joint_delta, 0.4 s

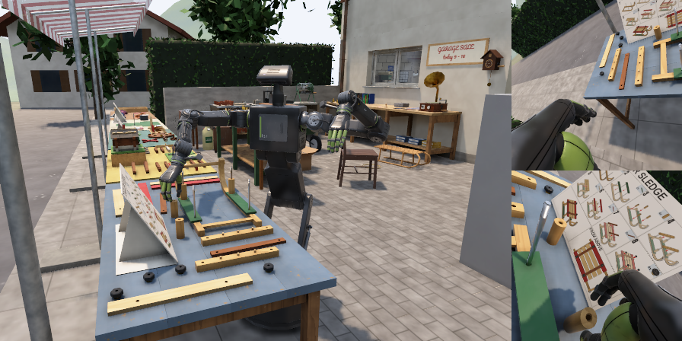R joints 96 34 -118 70 73 -42 54, 663 -249 94, -1 0 -100, 100 -8 -1, 44, tips 15 17 124, 24 76 125, 7 76 125, -10 41 66, -21 40 59. L joints 18 83 17 122 86 -90 25, 383 385 311, 0 0 -100, -100 9 0, 96, tips 15 12 123, 21 -106 124, 4 -106 125, -13 -107 122, -28 -104 102. Torso joints 453. Base. Camera 1860 657 592, -89 -38 -25, -39 92 0

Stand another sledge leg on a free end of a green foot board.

R467493500483474523517501t500500500i500500500m499500500l500500500 L500499501500500499500500 B500500500
